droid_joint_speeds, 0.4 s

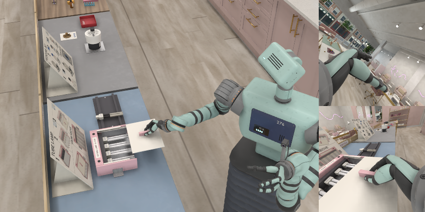R joints -36 20 26 131 133 93 -72, 173 -594 107, 62 -48 -62, -65 -76 -6, 3, tips 14 30 104, 13 52 105, 6 38 53. L joints 52 -5 8 125 22 -80 102, 525 112 566, 66 -74 12, -70 -67 -24, 81, tips 13 10 103, 18 -89 104, 3 -89 105. Torso joints 341. Base. Camera 1344 366 1514, -62 -46 -63, -58 81 -2

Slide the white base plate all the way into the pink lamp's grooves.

[-0.01, -0.01, -0.01, -0.02, 0.00, -0.08, 0.04, 1.00, 0.000, 0.000, 0.000, 0.000, 0.000, 0.000, 0.000, 0.000, 0.000, 0.00, 0.00, 0.00, 0.00, 0.00, 0.00, 0.00, 0.00, 0.000, 0.000, 0.000, 0.000, 0.000, 0.000, 0.000, 0.000, 0.000, 0.000, 0.000, 0.000, 0.000]
